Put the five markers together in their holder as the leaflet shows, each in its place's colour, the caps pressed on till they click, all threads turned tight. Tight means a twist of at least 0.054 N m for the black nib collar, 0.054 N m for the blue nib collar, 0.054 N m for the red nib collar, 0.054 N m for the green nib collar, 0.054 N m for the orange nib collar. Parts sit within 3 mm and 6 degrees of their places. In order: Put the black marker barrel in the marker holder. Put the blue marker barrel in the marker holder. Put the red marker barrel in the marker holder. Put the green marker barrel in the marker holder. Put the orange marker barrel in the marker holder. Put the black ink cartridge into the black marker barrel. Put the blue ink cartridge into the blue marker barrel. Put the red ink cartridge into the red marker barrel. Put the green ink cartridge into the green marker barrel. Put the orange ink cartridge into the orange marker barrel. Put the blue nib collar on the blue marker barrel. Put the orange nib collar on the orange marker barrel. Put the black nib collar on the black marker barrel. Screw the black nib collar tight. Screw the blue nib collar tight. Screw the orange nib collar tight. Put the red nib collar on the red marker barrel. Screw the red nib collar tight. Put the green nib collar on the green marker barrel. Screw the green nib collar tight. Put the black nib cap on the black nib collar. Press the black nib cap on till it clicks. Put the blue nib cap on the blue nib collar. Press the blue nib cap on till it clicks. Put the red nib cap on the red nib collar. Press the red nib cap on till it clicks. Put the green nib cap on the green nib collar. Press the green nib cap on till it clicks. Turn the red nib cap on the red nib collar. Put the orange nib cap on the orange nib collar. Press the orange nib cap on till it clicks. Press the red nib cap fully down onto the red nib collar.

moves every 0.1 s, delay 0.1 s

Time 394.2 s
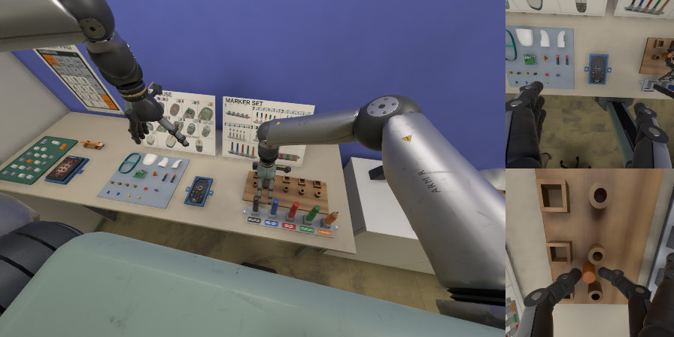C555 R513666351500600500492500400022t500479645i523602629m500519646r477603629e561550311 L429594347500600500598500479126t500576645i523426647m500426647r477426647e380513293

Rt500505500m500496500
Rt500505500m500496500
Rt500502499m500496499r500499501
Rt500506497i500496504m500490496r500496504
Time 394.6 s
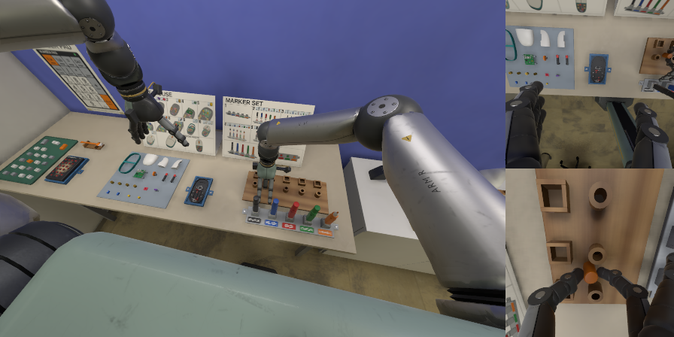C555 R513666351500600500492500400017t500483645i523602629m500518647r477603629e561550311 L429594347500600500598500479126t500576645i523426647m500426647r477426647e380513293

Rt500509495i500494505m500484493r500494505
Ri500494505r500494505
Rt500510496i500494505m500485494r500494505
Ri500494505r500494505
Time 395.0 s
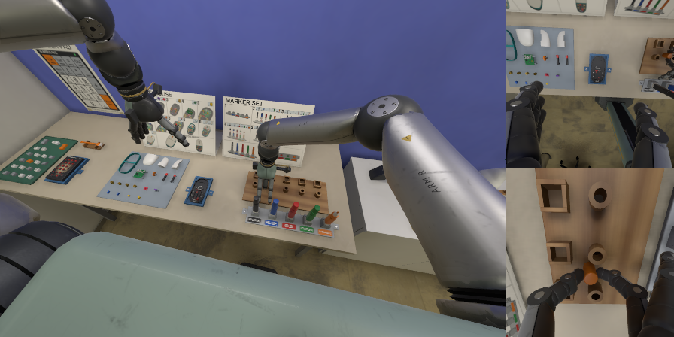C555 R513666351500600500492500400014t500484644i523597634m500516646r477597634e561550311 L429594347500600500598500479126t500576645i523426647m500426647r477426647e380513293

Ri500493505r500493505
hold
R501498498
R501492498i500497502r500496503
